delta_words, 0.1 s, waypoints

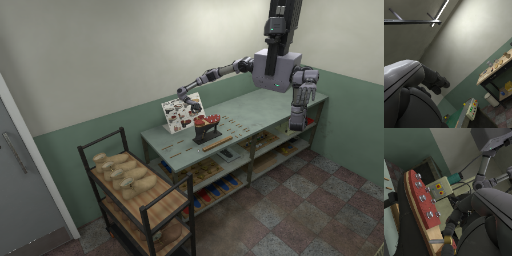R 12 1009 1819, 19 80 -57, 86 -42 -29, 2, tips 15 34 108, 22 57 109, 5 44 65, -12 42 57, -28 39 52. L 536 559 1061, -23 75 -62, 47 64 61, 96, tips 15 12 123, 26 -105 124, 5 -106 125, -16 -106 122, -40 -102 103. Base. Camera 1232, -2 54 84, 100 3 0

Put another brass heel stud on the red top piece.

R left 8 up 27 near 98 tipnear 15 ccw 6 tipleft 10 close 2t501504498i500497498m500500502r500500502l500499502 L up 1 tipaway 0 B500500500
